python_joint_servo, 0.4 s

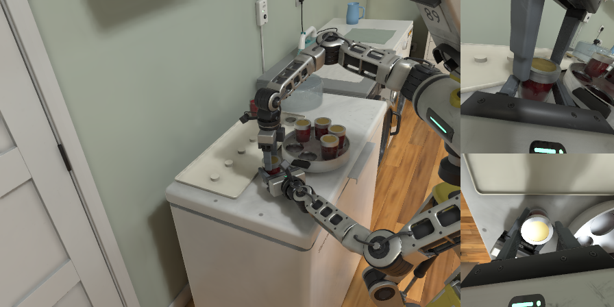R joints 109 47 -119 95 -78 75 62, 474 -255 935, 0 0 -100, -34 -94 0, 70. L joints 48 -3 -78 65 -20 2 -114, 477 -261 897, 37 -93 -9, -93 -37 0, 59. Torso joints 402. Base. Camera 566 759 1619, 3 -84 -54, -99 3 -10
right.servo_j([1.900, 0.826, -2.073, 1.652, -1.362, 1.305, 1.089])
right.gripper.move(0.070)
left.servo_j([0.838, -0.054, -1.362, 1.143, -0.343, 0.037, -1.991])
left.gripper.move(0.059)
torso.move(0.402)
base.move(0.000, 0.000, 0.000)

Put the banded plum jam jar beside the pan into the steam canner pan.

right.servo_j([1.862, 0.836, -2.024, 1.654, -1.393, 1.328, 0.135])
left.servo_j([0.832, -0.057, -1.357, 1.134, -0.347, 0.045, -1.995])
left.gripper.move(0.048)
torso.move(0.404)
